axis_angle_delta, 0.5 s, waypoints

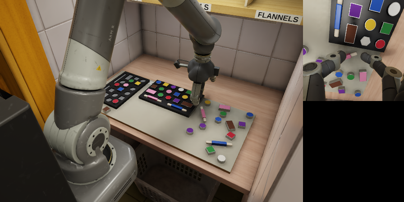R 552 -98 76, 3 1 -100, 99 16 3, 31, tips 0 -28 176, 30 125 157, 0 26 178, -30 125 157. Camera -145 -361 647, 64 45 -63, 55 -83 -4

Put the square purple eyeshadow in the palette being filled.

position: -0.4 -12.2 -0.4; rotation: 0.02 -0.14 0.99 3.7; gripper: 3.2; thumb: 0.0 0.0 0.0; index: 0.0 0.0 0.1; middle: 0.0 0.0 0.0; ring: 0.0 0.0 0.1
